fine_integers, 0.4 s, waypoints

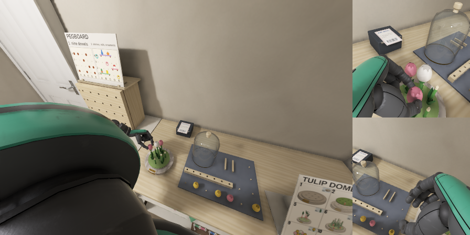R 420 -161 480, -18 38 -91, 91 42 -1, 30, tips 15 24 125, 21 69 126, 4 70 125, -12 70 122, -28 72 109. L 285 468 163, 1 -67 -74, -100 -1 0, 10, tips 15 -29 124, 15 -64 125, 7 -45 63, -10 -43 56, -22 -42 51. Base. Head 42 38. Camera 66 58 716, 58 53 -62, 67 -74 0
42034,-16134,47979,-14857,-23217,-3188,3019,1503,2412,12453,2100,6908,12564,405,6954,12513,-1243,7007,12174,-2768,7176,10929,28530,46814,16296,17971,-17872,7013,1047,1508,-2914,12359,1500,-6442,12535,658,-4480,6280,-1036,-4274,5612,-2206,-4187,5086,0,0,0,7331,6646

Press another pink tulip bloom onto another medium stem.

42049,-16123,47972,-14857,-23217,-3186,2998,1514,2396,12455,2097,6943,12577,409,6895,12512,-1246,7002,12177,-2761,7162,10928,30376,47946,16794,17964,-17880,7011,0,1511,-4042,12047,1717,-5343,12261,655,-4490,6284,-1071,-4222,5596,-2139,-4106,5123,-9,-17,-2,7324,6645
